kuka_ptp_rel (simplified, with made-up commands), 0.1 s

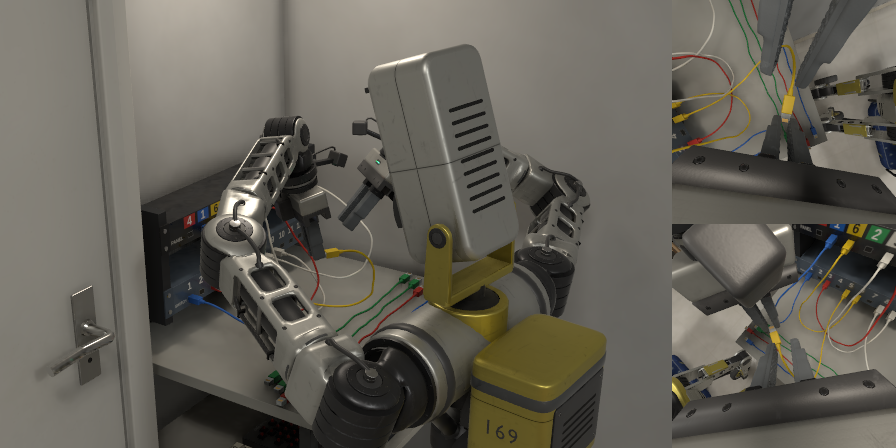R joints 98 72 -61 117 113 -81 -3, 401 -211 246, 38 52 -76, 81 -58 0, 20. L joints 109 -11 -80 53 112 -97 -48, 421 -147 206, -11 -21 -97, -89 46 0, 10. Torso joints 323. Base. Camera -525 983 832, 58 -73 -37, -78 -63 0

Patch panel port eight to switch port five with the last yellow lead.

R: PTP_REL {A1 -1.69, A2 -0.67, A3 -0.59, A4 0.90, A5 -0.59, A6 1.86, A7 -1.22}
L: PTP_REL {A1 0.01, A2 0.05, A3 0.02, A4 0.14, A5 0.00, A6 0.02, A7 0.09}
L: GRIP(0.4)
